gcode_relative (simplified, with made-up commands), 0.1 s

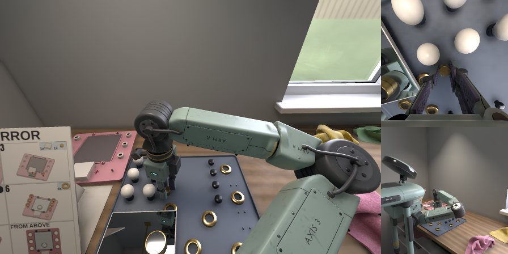R 522 73 28, 0 0 -100, 96 -29 0, 24. Base. Camera 244 0 444, 83 0 -57, 0 -100 0

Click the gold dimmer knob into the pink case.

G91 G1 X2.1 Y3.0 Z14.5 A0.0 B0.0 C0.0 S12.3
